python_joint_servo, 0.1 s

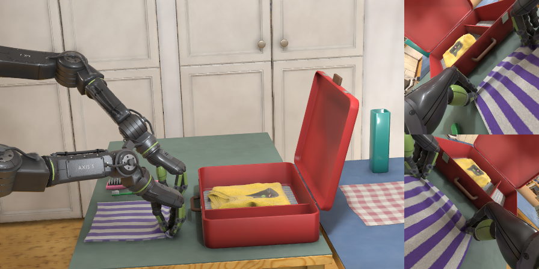R joints 57 29 -72 70 46 -45 33, 620 -139 18, 0 6 -100, 97 26 2, 0, tips 15 40 125, 21 52 126, 4 52 126, -12 47 122, -28 49 109. L joints 81 16 -117 64 58 -30 62, 629 63 18, 1 -6 -100, -97 25 -2, 0, tips 15 -40 125, 21 -52 126, 3 -50 125, -12 -47 122, -27 -49 109. Torso joints 418. Base. Camera 677 -1596 672, 2 96 -28, 100 -4 -5
right.servo_j([0.999, 0.508, -1.262, 1.220, 0.810, -0.794, 0.572])
right.gripper.move(0.000)
right.move_thumb(0.015, 0.040, 0.125)
right.move_index(0.021, 0.052, 0.126)
right.move_middle(0.004, 0.052, 0.126)
right.move_ring(-0.012, 0.047, 0.122)
right.move_little(-0.028, 0.049, 0.109)
left.servo_j([1.406, 0.285, -2.038, 1.109, 1.004, -0.528, 1.085])
left.gripper.move(0.000)
left.move_thumb(0.015, -0.040, 0.125)
left.move_index(0.021, -0.052, 0.126)
left.move_middle(0.003, -0.050, 0.125)
left.move_ring(-0.012, -0.047, 0.122)
left.move_little(-0.027, -0.049, 0.109)
torso.move(0.418)
base.move(0.000, 0.000, 0.000)

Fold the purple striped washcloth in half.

right.servo_j([1.001, 0.515, -1.261, 1.231, 0.809, -0.803, 0.575])
right.move_thumb(0.020, 0.079, 0.103)
right.move_index(0.019, 0.029, 0.115)
right.move_middle(0.004, 0.040, 0.120)
right.move_ring(-0.012, 0.048, 0.122)
right.move_little(-0.027, 0.049, 0.109)
left.servo_j([1.412, 0.294, -2.037, 1.129, 0.996, -0.539, 1.094])
left.move_thumb(0.020, -0.079, 0.103)
left.move_index(0.019, -0.028, 0.114)
left.move_middle(0.005, -0.040, 0.119)
